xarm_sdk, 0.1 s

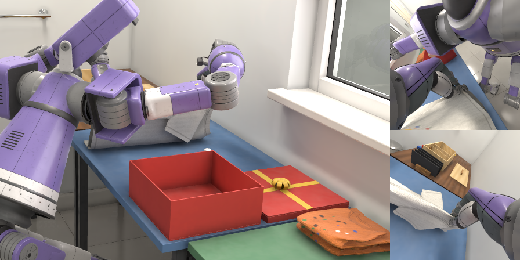R 588 -223 166, 0 0 -100, 64 77 0, 0, tips 15 36 125, 21 50 126, 5 52 126, -12 47 122. L 274 -7 168, 0 0 -100, 56 83 0, 0, tips 15 -37 125, 21 -52 126, 6 -51 126, -13 -47 122. Base. Camera -1298 -1192 753, 84 44 -32, 48 -87 6
right.set_servo_cartesian([587.6, -222.7, 166.0, -179.9, -0.3, 140.2])
right.set_gripper_position(3)
right.move_thumb(15.3, 36.0, 125.0)
right.move_index(21.3, 50.4, 125.7)
right.move_middle(4.7, 52.2, 126.2)
right.move_ring(-12.4, 47.3, 122.0)
left.set_servo_cartesian([274.3, -6.6, 167.7, -180.0, 0.1, 145.6])
left.set_gripper_position(0)
left.move_thumb(15.0, -37.0, 124.8)
left.move_index(21.4, -51.7, 125.8)
left.move_middle(5.6, -51.3, 125.6)
left.move_ring(-12.8, -47.5, 121.7)
base.move(0.0, 0.0, 0.0)

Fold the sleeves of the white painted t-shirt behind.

right.set_servo_cartesian([587.8, -227.2, 159.0, -179.9, -0.3, 140.2])
right.set_gripper_position(0)
right.move_thumb(22.0, 83.0, 97.0)
right.move_index(17.8, 22.2, 110.9)
right.move_middle(5.0, 37.1, 117.6)
right.move_ring(-12.4, 47.2, 122.0)
left.set_servo_cartesian([272.8, -10.4, 160.7, -180.2, -1.5, 145.6])
left.move_thumb(21.5, -82.7, 97.2)
left.move_index(18.1, -24.7, 110.6)
left.move_middle(4.7, -37.1, 117.0)
left.move_ring(-12.5, -47.9, 121.2)
base.move(-0.1, 0.0, 0.0)
